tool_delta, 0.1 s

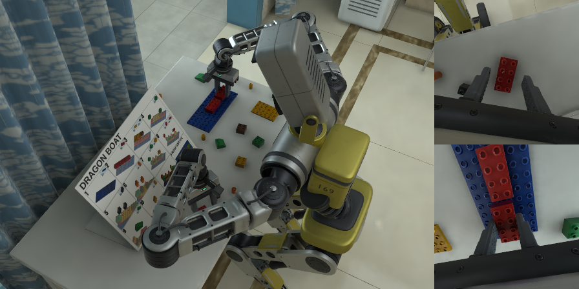R 15 1242 1219, -1 100 0, -87 0 50, 31. L -42 1225 695, 15 96 -23, -84 0 -55, 53. Base. Camera 1274, 0 79 61, 100 0 0

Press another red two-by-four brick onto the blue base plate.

R501501500500500500490 L500500500 B500500500
